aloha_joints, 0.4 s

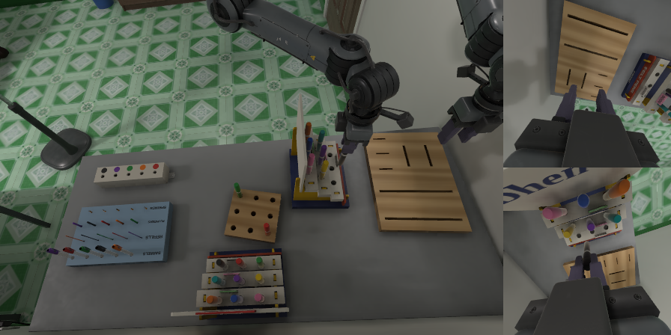R joints -7 7 -51 98 25 -88 126, 258 -6 247, -1 1 -100, -99 17 1, 15. L joints -29 0 -1 114 10 -85 -10, 260 250 253, 0 0 -100, 0 -100 0, 39. Torso joints 755. Base. Camera 617 -210 838, -47 -7 -88, 3 99 -10
[-0.502, -0.007, -0.023, 1.982, 0.182, -1.481, -0.166, 0.42, -0.130, 0.125, -0.895, 1.719, 0.437, -1.538, 2.205, 0.16, 0.755, 0.000, 0.000, 0.000]

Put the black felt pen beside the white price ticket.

[-0.502, -0.007, -0.024, 1.982, 0.182, -1.480, -0.166, 0.42, -0.224, 0.185, -0.958, 1.654, 0.361, -1.358, 2.252, 0.00, 0.755, 0.000, 0.000, 0.000]
